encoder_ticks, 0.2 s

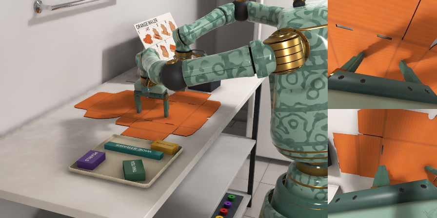R joints 109 23 -110 89 121 -88 67, 544 -112 68, 2 -3 -100, -40 92 -4, 0. L joints 85 17 -82 69 108 -93 -8, 591 57 16, 1 -18 -98, 100 5 0, 100. Torso joints 234. Base. Camera -157 1545 632, 40 -85 -34, -90 -43 1
3293,2314,795,3064,3423,1046,2805,0,3020,2240,1110,2838,3277,989,1953,100,234,0,0,2048

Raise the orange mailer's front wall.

3277,2318,815,3138,3405,1039,2712,0,3002,2237,1106,2829,3249,1013,1939,100,233,0,0,2048
